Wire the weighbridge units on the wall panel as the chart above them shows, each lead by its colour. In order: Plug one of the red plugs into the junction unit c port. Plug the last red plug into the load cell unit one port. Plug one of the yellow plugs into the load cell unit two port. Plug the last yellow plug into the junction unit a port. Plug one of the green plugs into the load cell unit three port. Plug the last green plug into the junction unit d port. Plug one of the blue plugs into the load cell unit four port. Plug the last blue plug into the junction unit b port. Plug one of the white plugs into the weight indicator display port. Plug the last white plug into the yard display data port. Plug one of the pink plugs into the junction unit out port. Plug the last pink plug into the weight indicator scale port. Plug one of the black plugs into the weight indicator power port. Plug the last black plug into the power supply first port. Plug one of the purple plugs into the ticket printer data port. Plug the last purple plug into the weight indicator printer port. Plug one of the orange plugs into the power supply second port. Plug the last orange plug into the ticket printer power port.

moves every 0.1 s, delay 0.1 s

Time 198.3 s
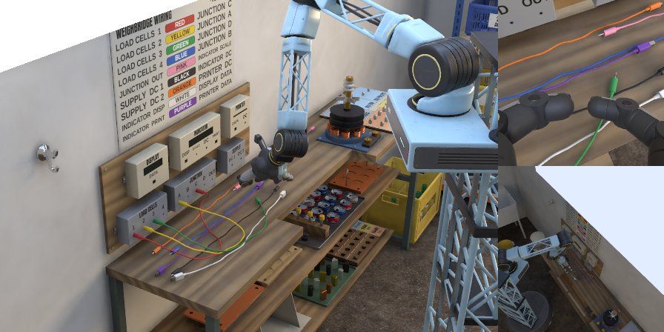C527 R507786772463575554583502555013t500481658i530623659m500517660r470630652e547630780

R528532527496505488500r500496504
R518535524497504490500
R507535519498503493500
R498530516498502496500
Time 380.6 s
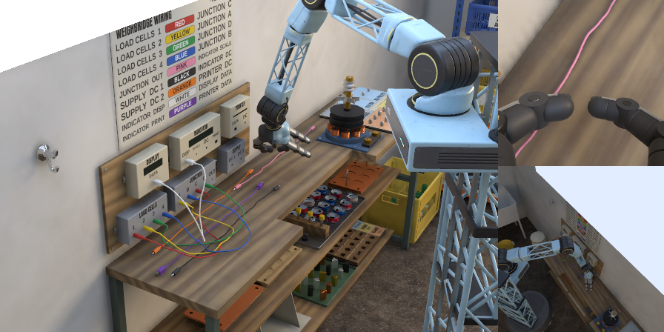C527 R527799858508583555600494495013t500481658i530622659m500517660r470622659e558636790

R492523512
R492517508500500500500
R496509503
R498502501
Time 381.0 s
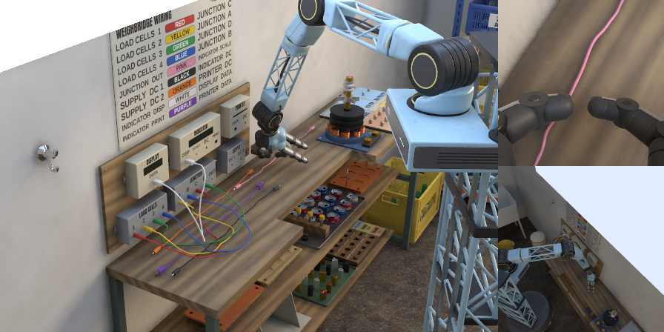C527 R525808864510584554599493492013t500481658i530622659m500517660r470622659e557648791

hold
hold
R498505502
R495510504
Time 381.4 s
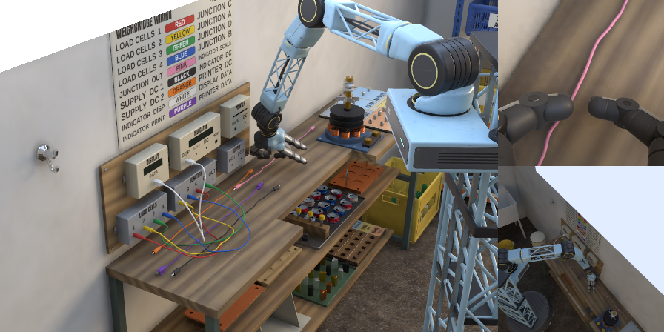C527 R524809864510584554599493493013t500481658i530622659m500517660r470622659e557649791

R495513504
R496512503
R498511502
R499509501
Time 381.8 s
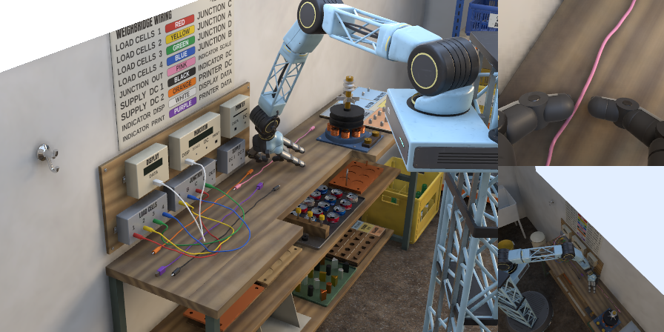C527 R523813866510584554599493493013t500481658i530622659m500517660r470622659e557654791

R499506500r500503498
Rr500502498
Rt500499501r500499500
Rr500501499
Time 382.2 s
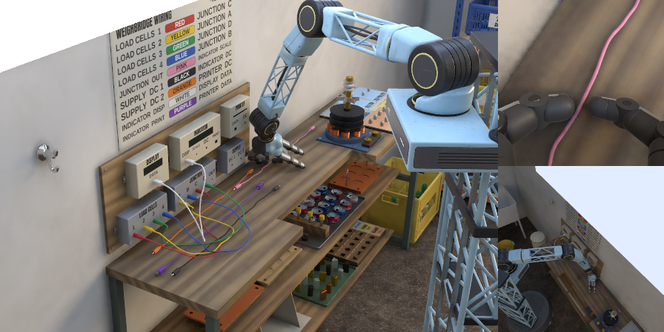C527 R522815866510584554599493493012t500481657i530622659m500517660r470625657e556657791

Rt500498502
Rt500502501i500502498m500497500r500500501
Rt500504501m500495500
hold
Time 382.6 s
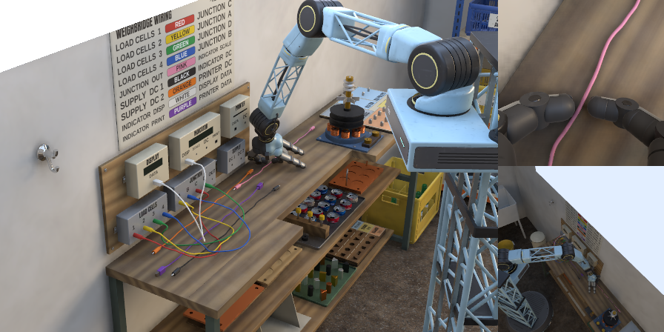C527 R522815866510584554600493493010t500482657i530622660m500516660r470626655e556656791

Rt500503501i500503497m500495500
Rt500503501m500495500
Rt500503501m500495500
Rt500503501m500496500
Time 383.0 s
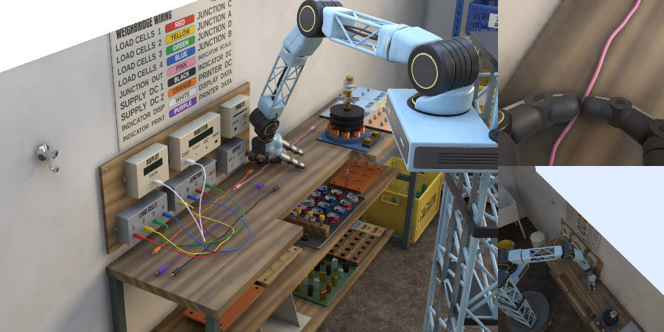C527 R522815866510584554600493493000t500486657i530621660m500510660r470625657e556657791

Rt500503501m500495500
Rt500504501m500495500
Rm500494499
Rt500504500m500499499
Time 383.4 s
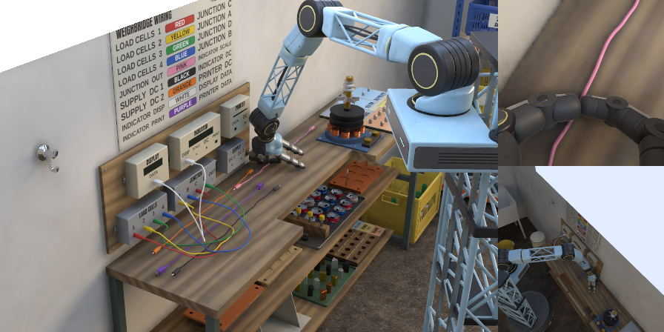C527 R522815866510584554599493493000t500489658i530621660m500507661r470625657e556656791

Rt500501499m500496498
Rt500504497i500501499m500491495r500497502
Rt500506496i500497503m500486492r500493506
R502503501t500507495i500493505m500485491r500490509
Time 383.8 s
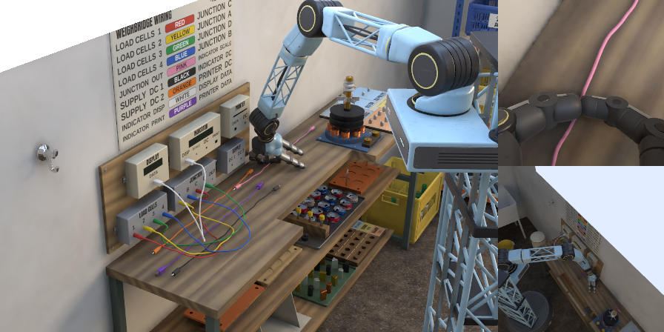C527 R522815866510584554599493493000t500489658i530620661m500507661r470624658e556656791

R506500504i500492506r500489509
R512498509501500500500i500492506r500489509
R520498516501501500500i500492505r500491507
R526500519501501500500i500493505r500491507
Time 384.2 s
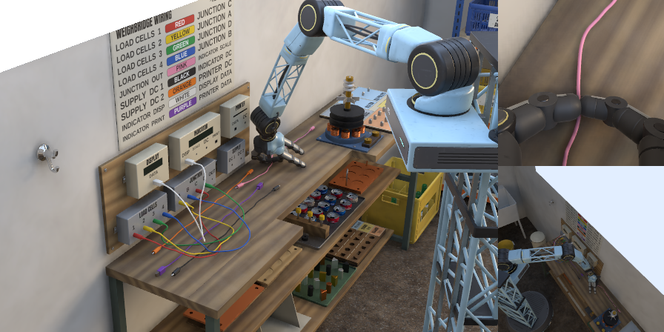C527 R525814868512584554599491492000t500489658i530612668m500507661r470617664e557656792

R529500521500501499500i500496503r500492505
R529501521500501499500i500496502r500494504
R529501522500501499500i500501499
R529501521501501499500t500507496r500493505
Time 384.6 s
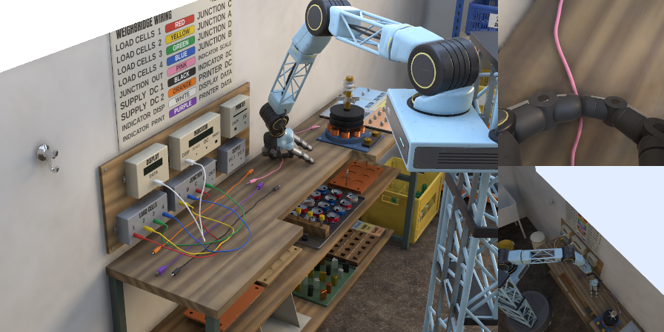C527 R536814876515583553599488491000t500489657i530604673m500506661r470611668e563657795

R530500521501501499500
R529500520500501499500r500495503
R531500518500500499500r500499500
R532500514500499499500i500505497
